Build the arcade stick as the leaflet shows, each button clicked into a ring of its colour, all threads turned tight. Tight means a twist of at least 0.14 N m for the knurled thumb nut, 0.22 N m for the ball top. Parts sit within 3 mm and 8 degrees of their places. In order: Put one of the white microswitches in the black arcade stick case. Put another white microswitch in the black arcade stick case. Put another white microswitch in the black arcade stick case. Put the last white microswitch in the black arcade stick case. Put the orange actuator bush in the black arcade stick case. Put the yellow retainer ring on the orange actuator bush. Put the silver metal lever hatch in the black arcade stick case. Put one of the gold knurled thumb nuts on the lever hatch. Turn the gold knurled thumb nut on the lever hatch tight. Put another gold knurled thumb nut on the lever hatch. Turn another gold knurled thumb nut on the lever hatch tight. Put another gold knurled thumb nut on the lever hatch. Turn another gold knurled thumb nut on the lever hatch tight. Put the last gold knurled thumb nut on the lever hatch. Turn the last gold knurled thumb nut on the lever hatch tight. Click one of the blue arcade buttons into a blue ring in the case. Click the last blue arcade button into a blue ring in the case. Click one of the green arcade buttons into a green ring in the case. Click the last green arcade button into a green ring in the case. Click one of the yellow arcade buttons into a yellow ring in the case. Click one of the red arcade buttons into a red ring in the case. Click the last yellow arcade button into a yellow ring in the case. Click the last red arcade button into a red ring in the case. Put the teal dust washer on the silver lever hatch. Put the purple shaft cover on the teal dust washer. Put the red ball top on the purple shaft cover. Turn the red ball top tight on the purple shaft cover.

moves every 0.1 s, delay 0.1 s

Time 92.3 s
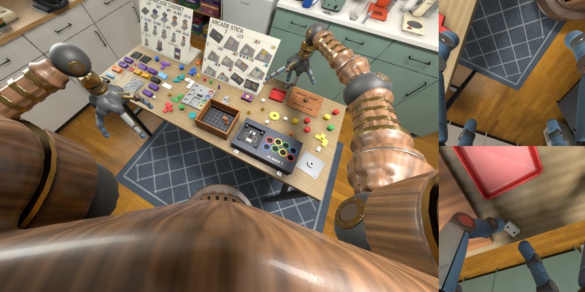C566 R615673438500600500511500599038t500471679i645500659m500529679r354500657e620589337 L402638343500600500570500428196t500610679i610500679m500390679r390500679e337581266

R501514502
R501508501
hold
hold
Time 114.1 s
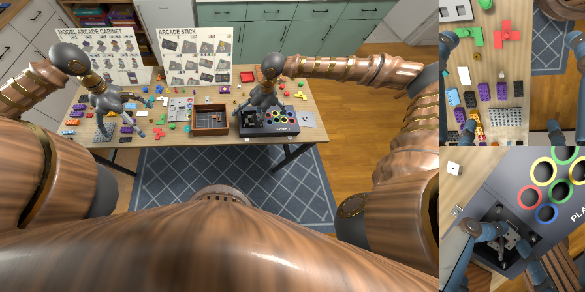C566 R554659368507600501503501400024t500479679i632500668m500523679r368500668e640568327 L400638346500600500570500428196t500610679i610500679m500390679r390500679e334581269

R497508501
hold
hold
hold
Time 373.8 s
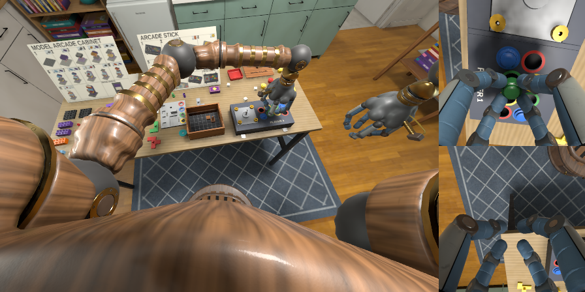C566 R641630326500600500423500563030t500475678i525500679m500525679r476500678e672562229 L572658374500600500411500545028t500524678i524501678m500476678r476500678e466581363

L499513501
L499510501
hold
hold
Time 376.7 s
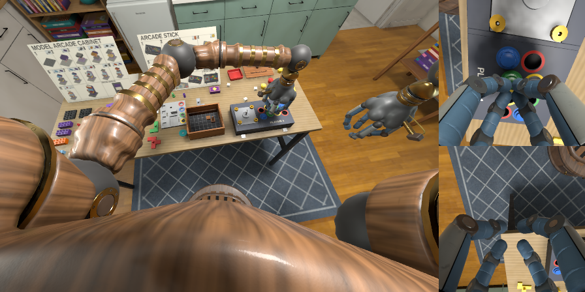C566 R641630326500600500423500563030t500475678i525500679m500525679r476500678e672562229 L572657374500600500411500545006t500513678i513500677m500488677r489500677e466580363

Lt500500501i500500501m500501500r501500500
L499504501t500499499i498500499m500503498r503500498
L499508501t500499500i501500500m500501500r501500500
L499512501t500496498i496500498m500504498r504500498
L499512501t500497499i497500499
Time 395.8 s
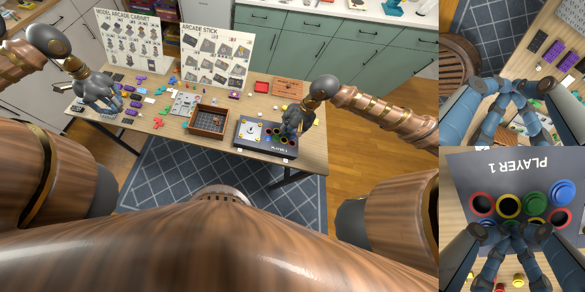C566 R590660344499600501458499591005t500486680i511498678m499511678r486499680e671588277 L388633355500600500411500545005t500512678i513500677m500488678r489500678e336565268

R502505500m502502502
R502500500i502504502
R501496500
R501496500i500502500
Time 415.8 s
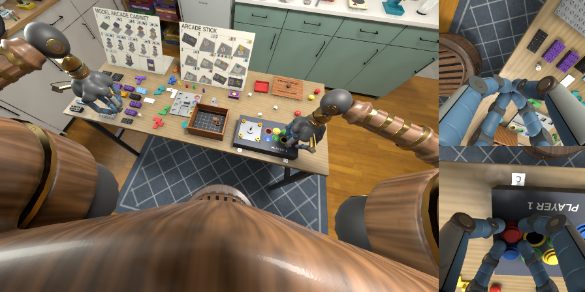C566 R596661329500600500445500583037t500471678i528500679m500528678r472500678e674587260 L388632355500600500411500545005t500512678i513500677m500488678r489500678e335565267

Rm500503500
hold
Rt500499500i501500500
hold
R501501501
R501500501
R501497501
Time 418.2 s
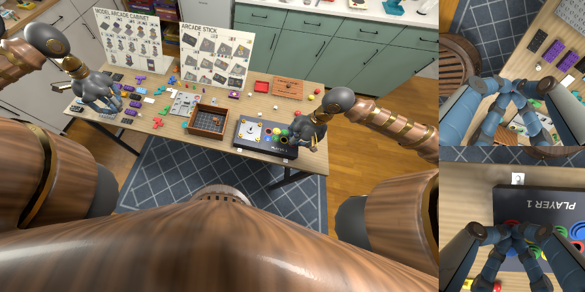C566 R596659329500600500445500583006t500486679i511499678m500512678r489499678e675586260 L388632355500600500411500545005t500512678i513500677m500488678r489500678e335565267

R502517500t500501500i501501501m500500501r499501501
R502517501t500501500
R502515500i502501501m500502501r498501501
R502510500t500504497i497501498m500497498r504501498
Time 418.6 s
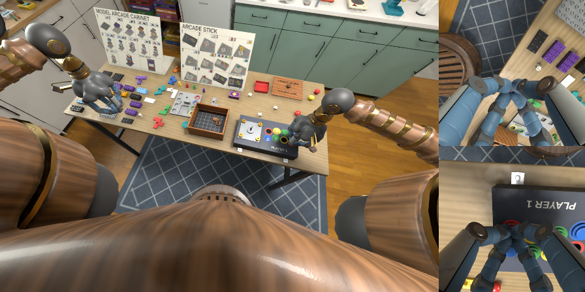C566 R596660329500600501445500583005t500487679i511499677m500511678r489499678e675587261 L388632355500600500411500545005t500512678i513500677m500488678r489500678e336565268

R502504500t500508496i492501496m500492496r508501496
R502498500t500509496i490501495m500490495r510501495
R502494500t500508496e501490506
R501494500t500499500i502500501m500501501r498500501
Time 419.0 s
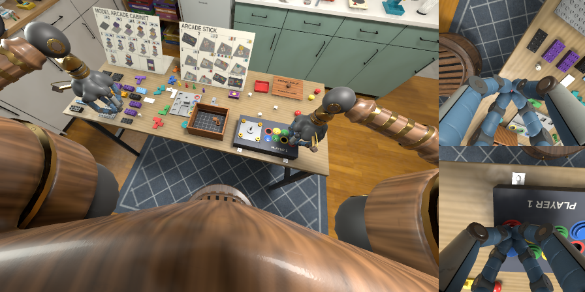C566 R596658329500600500445500583003t500489679i510500677m500512678r490500677e674586260 L388632355500600500411500545005t500512678i513500677m500488678r489500678e335565267

hold
Rr498500501
Rt500501500
R502501502t500498500i503500500m500503500r496500500
R504495507t500492500i509500500m500508500r491500500
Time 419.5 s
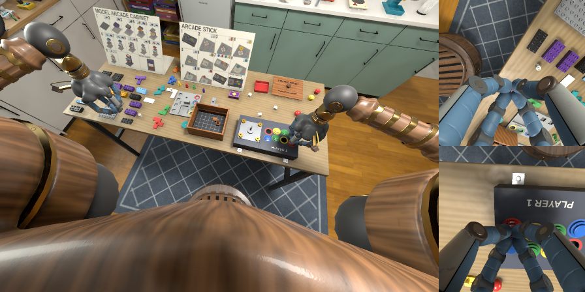C566 R596657329500600500445500583007t500486679i513500678m500513679r487500679e675584260 L388632355500600500411500545005t500512678i513500677m500488678r489500678e335565267

R508490513500501500500t500487500i514500501m500513500r486500501
R516494525500502500500t500485500i516500501m500515500r484500501
R523501536500503500500
R529504546500503501500
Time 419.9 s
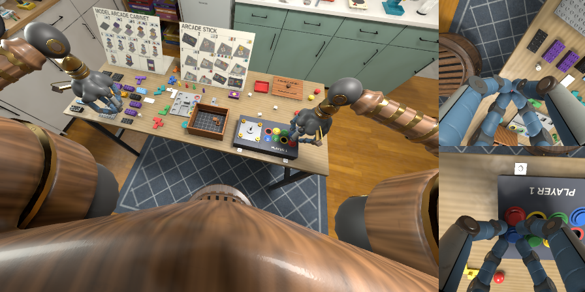C566 R601654336500600500446501584034t500472679i527500679m500526678r473500679e675582264 L388632355500600500411500545005t500512678i513500677m500488678r489500678e335565267

R533505552500504500500e496494523
R534506555501504500500e495491526
R534505556501504500500
R535505556501504499500
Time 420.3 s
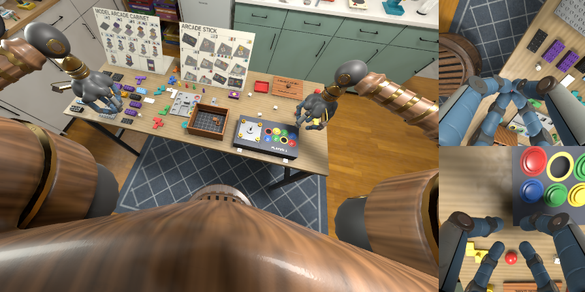C566 R612655356499600499451501587041t500469679i531500679m500530679r469500679e673581271 L387632355500600500411500545005t500512678i513500677m500488678r489500678e335565267

R535506556501504499500
R535506556501504499500e488496533
R535505555501504499500e487493533
R534505555502504499500e485492535
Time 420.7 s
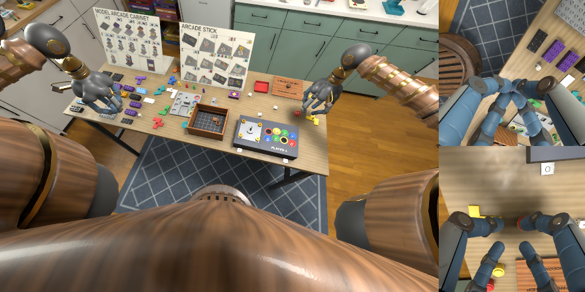C566 R627657379499600498456501590042t500469679i531500679m500530679r469500679e668581285 L387632355500600500411500545005t500512678i513500677m500488678r489500678e335565267

R533505553502504499500
R530505548501503499500
R525505541501503499500
R519504531
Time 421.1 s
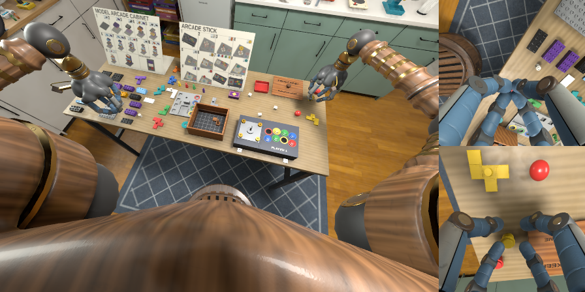C566 R641658401499600499461501592042t500469679i531500679m500530679r469500679e660580301 L387632355500600500411500545005t500512678i513500677m500488678r489500678e335565267

R514503521502502499500e491493516
R508502512
R504502504501500499500
hold
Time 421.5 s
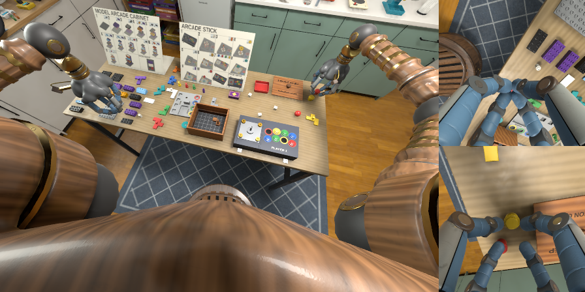C566 R646659411499600500463500593042t500469679i531500679m500530679r469500679e655579308 L388632355500600500411500545005t500512678i513500677m500488678r489500678e335565266

R501503501
hold
hold
hold
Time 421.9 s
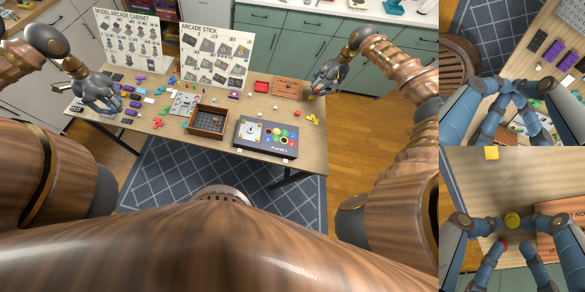C566 R646659411500600500463500593042t500469679i531500679m500530679r469500679e655579308 L387632355500600500411500545005t500512678i513500677m500488678r489500678e335565267

R501503502
hold
hold
hold
R501512501
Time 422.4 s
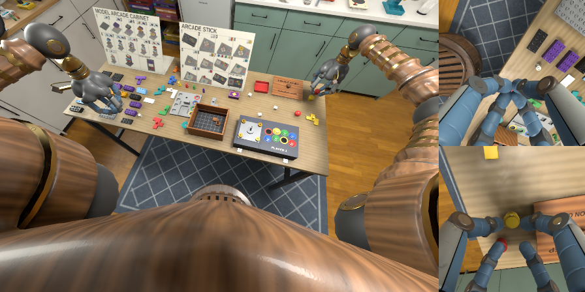C566 R646659411500600500463500593042t500469679i531500679m500530679r469500679e655580309 L387632355500600500411500545005t500512678i513500677m500488678r489500678e335565267

R501522501
R501526501
R501524501
R500522501500500499500
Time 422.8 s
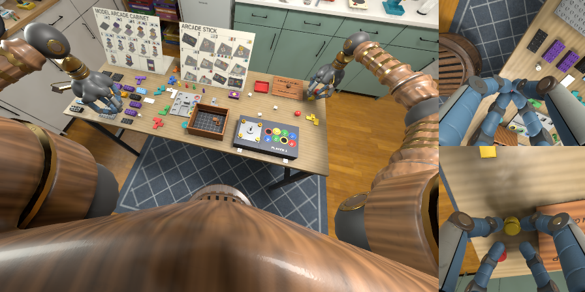C566 R646668411499600500463500593042t500469679i531500679m500530679r469500679e653585309 L387632355500600500411500545005t500512678i513500677m500488678r489500678e335565267

R501518501
R502511501
R501505501
hold
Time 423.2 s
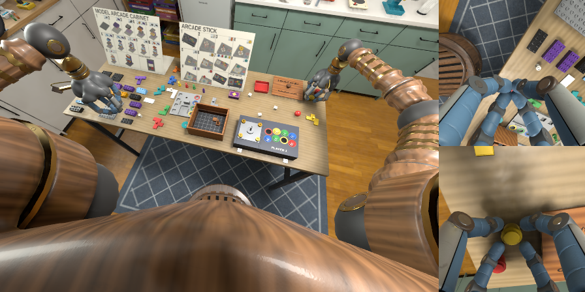C566 R646672411500600500463500593042t500469679i531500679m500530679r469500679e652587309 L387632355500600500411500545005t500512678i513500677m500488678r489500678e335565266

hold
Rt500503500i496500500m500498500r504500500
Rt500505500i494500500m500495500r506500500
Rt500505500
Rt500505500i494500499m500495500r506500499
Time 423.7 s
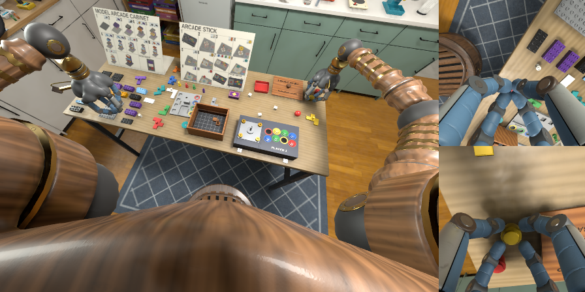C566 R646672411501600500463500593036t500473679i527500679m500528679r473500680e652587309 L387632355500600500411500545005t500512678i513500677m500488678r489500678e335565267

Rt500501500i498500499m500499500r502500499
Rt500503498i494500497m500495498r506500497
Rt500506496i490500495m500491495r510500495
Rt500508496i488500494m500489494r513500494
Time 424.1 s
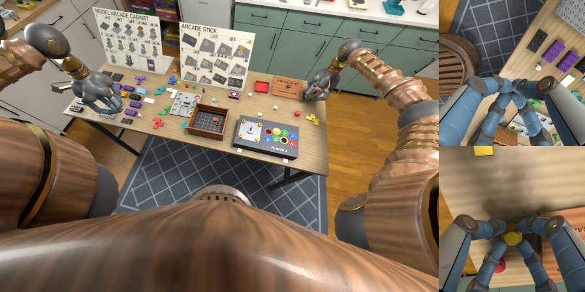C566 R646672411501600500463500593030t500475679i525500679m500525679r475500679e652587309 L387632355500600500411500545005t500512678i513500677m500488678r489500678e335565267

hold
Rr511500495
hold
Rm500491496
hold
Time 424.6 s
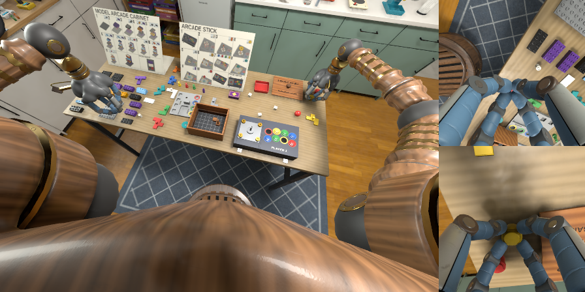C566 R646672411501600500463500593028t500476678i524500678m500524678r476500678e652587309 L387632355500600500411500545005t500512678i513500677m500488678r489500678e335565267

R501501500
R499495497e506490496
R495488493
R489489485
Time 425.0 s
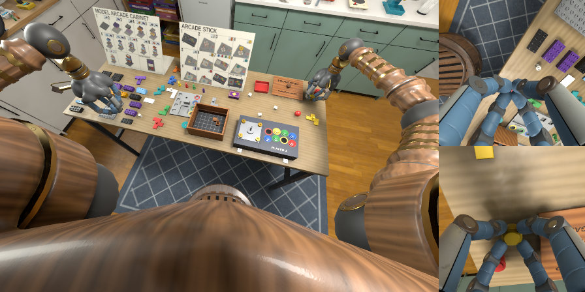C566 R645669409501600500463500593029t500476678i524500678m500524678r476500678e654585307 L388632355500600500411500545005t500512678i513500677m500488678r489500678e335565266

R482494476
R476495467e518496475
R470494460e519495471
R466493455e518496470
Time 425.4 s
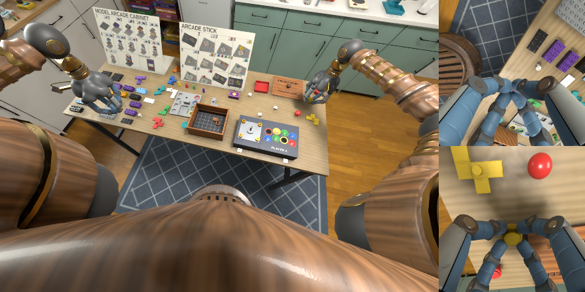C566 R634665396501600501463500593029t500476678i524500678m500524678r476500678e662584296 L387632355500600500411500545005t500512678i513500677m500488678r489500678e335565267

R463492452e516498470
R462492451e513499473
R462493450498500502500e511498476
R463493450e509498479
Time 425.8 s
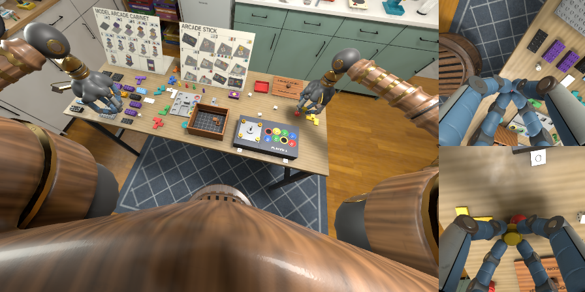C566 R618661374501600501463499593029t500476678i524500678m500524678r476500678e668584283 L387632355500600500411500545005t500512678i513500677m500488678r489500678e335565267

R463492451e507497483
R462492451e506498485
R463492451e504499489
R464493453e502500493
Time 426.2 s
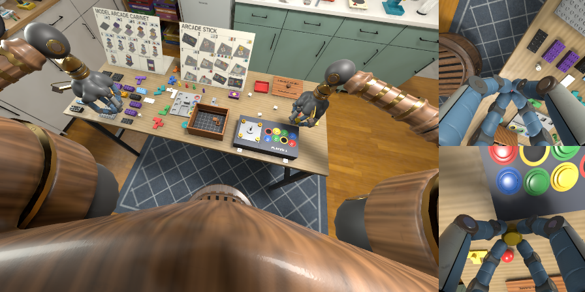C566 R601656352501600501463499593028t500476678i524500678m500524678r476500678e671584275 L387632355500600500411500545005t500512678i513500677m500488678r489500678e335565267

R467493457e501500497
R472495464
R478498471
R486506481
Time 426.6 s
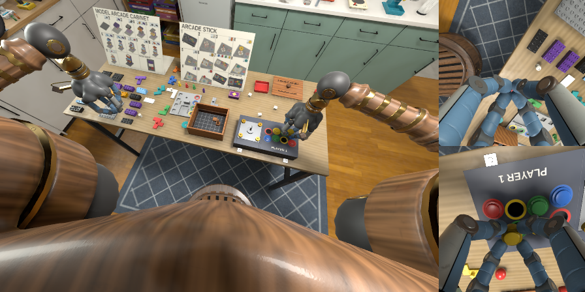C566 R590653337500600501463499593028t500476678i524500678m500524678r476500678e672585273 L388632355500600500411500545005t500512678i513500677m500488678r489500678e335565267

R493512491
R498510497
R500505500
hold
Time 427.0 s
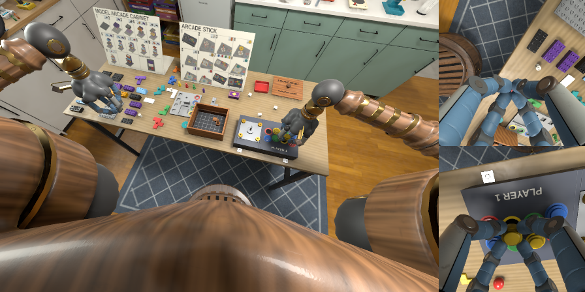C566 R586656333500600500463500593028t500476678i524500678m500524678r476500678e671587272 L388632355500600500411500545005t500512678i513500677m500488678r489500678e335565267

hold
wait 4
R502501500
Ri489499495r511501495
hold
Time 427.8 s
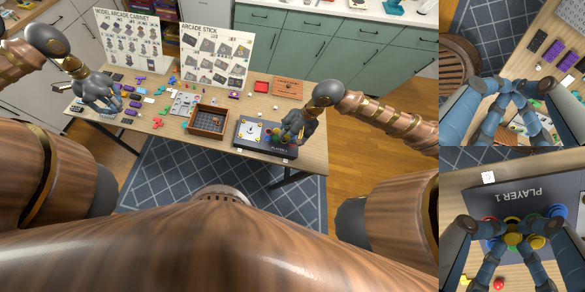C566 R587656333500600500463500593028t500476678i524500678m500524678r476500678e672587272 L388632355500600500411500545005t500512678i513500677m500488678r489500678e335565267

hold
R500507501
R500512501
R501515501
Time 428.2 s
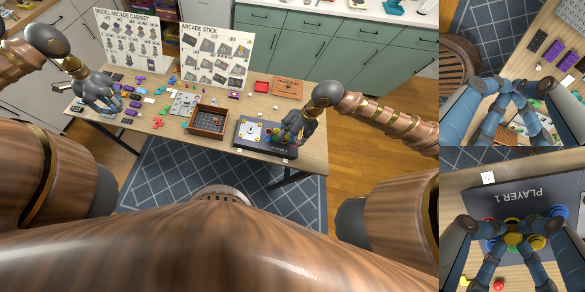C566 R586657333500600500463500593029t500476678i524500678m500524678r476500678e671588272 L388632355500600500411500545005t500512678i513500677m500488678r489500678e335565267

R501514501501500500500
R501509500
hold
R501502501
